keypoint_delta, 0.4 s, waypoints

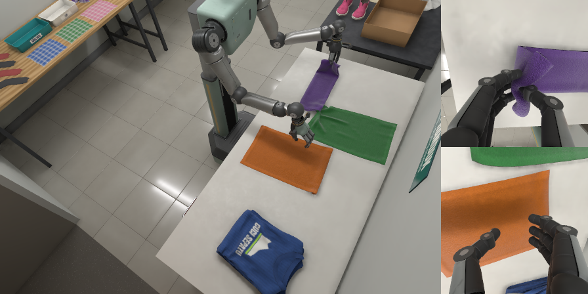R 252 1328 836, 20 97 -12, 79 -23 -56, 50, tips 0 -35 145, 23 33 147, 0 33 147, -23 33 147. L 537 1367 1446, 0 99 -14, -51 -12 -85, 6, tips 0 15 145, 23 3 145, 0 -9 148, -23 0 145. Base. Camera 2266, -12 84 53, 99 14 0

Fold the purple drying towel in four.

R500500500t500499500i500501500m500501499r500500500 L460474441518502514512498504t500476487i500508496m500518492r500509495 B500500500
